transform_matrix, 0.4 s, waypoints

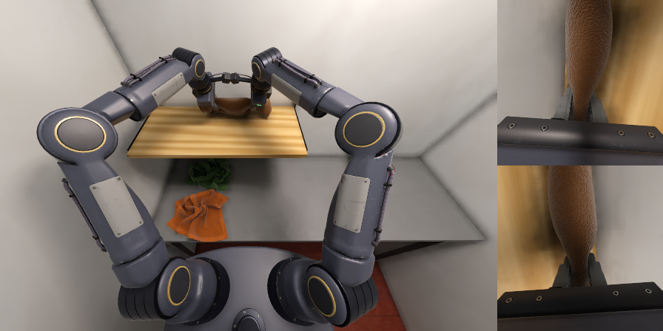R 662 -20 1215, 50 14 -85, 86 0 51, 22. L 662 135 1216, 50 -14 -86, -86 0 -50, 22. Base. Head 0 52. Camera 49 0 1597, 61 0 -79, 0 -100 0
right matrix: -0.071 0.862 0.502 0.662 0.990 0.000 0.140 -0.020 0.121 0.507 -0.854 1.215; gripper: 0.022
left matrix: -0.067 -0.864 0.499 0.662 -0.991 -0.002 -0.137 0.135 0.119 -0.504 -0.856 1.216; gripper: 0.022
base: 0.000 0.000 0.000
head: 0.000 0.908

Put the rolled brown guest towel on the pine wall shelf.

right matrix: -0.065 0.884 0.463 0.642 0.990 -0.001 0.140 -0.020 0.124 0.468 -0.875 1.191; gripper: 0.019
left matrix: -0.062 -0.882 0.468 0.642 -0.991 -0.002 -0.136 0.135 0.121 -0.472 -0.873 1.191; gripper: 0.021
head: 0.002 0.906
